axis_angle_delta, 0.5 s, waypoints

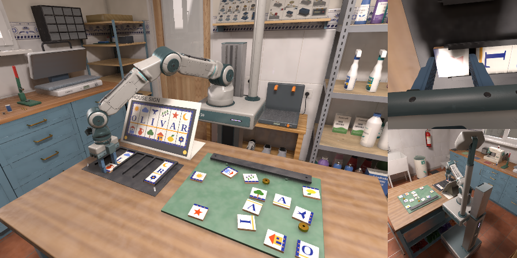R 673 -258 16, 0 0 -100, -100 -2 0, 49. Base. Camera 1148 423 531, -79 -44 -43, -47 88 -3

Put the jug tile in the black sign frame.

position: 0.0 0.0 0.0; rotation: 0.22 0.96 -0.17 0.2; gripper: 6.4
base: 0.0 0.0 0.0
